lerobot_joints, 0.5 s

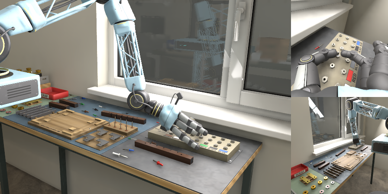R joints 14 62 -20 116 43 -53 95, 597 -525 59, 30 -88 -37, -93 -36 11, 9, tips 0 -19 159, 30 106 171, 0 13 160, -30 109 169. Torso joints 513. Camera -449 -945 509, 80 53 -27, 55 -83 2
{"j1.pos": 14.1, "j2.pos": 62.5, "j3.pos": -19.9, "j4.pos": 115.5, "j5.pos": 42.6, "j6.pos": -53.3, "j7.pos": 94.7, "grip.pos": 6, "thumb_x.pos": 0.0, "thumb_y.pos": -18.8, "thumb_z.pos": 158.6, "index_x.pos": 30.3, "index_y.pos": 105.8, "index_z.pos": 170.5, "middle_x.pos": 0.0, "middle_y.pos": 13.4, "middle_z.pos": 160.2, "ring_x.pos": -30.3, "ring_y.pos": 109.2, "ring_z.pos": 168.8, "t1.pos": 512.9}

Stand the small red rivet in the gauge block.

{"j1.pos": 13.5, "j2.pos": 59.9, "j3.pos": -20.2, "j4.pos": 117.0, "j5.pos": 42.9, "j6.pos": -52.5, "j7.pos": 93.6, "grip.pos": 10, "thumb_x.pos": 0.0, "thumb_y.pos": -19.6, "thumb_z.pos": 157.9, "index_x.pos": 30.3, "index_y.pos": 123.7, "index_z.pos": 157.7, "middle_x.pos": 0.0, "middle_y.pos": 18.2, "middle_z.pos": 160.3, "ring_x.pos": -30.3, "ring_y.pos": 125.0, "ring_z.pos": 156.5, "t1.pos": 512.9}
